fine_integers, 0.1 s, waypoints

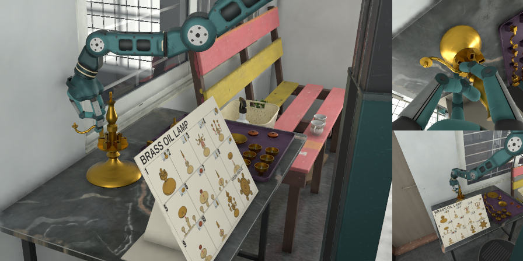R 630 26 157, -18 -5 -98, -96 -22 19, 20, tips 0 29 106, 11 6 152, -11 7 152. Base. Camera 201 1290 718, 10 -91 -40, -99 -12 3
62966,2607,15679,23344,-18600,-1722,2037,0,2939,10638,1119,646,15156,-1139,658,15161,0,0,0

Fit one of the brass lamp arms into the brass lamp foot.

62961,2582,15195,23321,-18722,-1812,600,0,2927,10568,-638,-429,13975,624,-421,13979,45,0,4
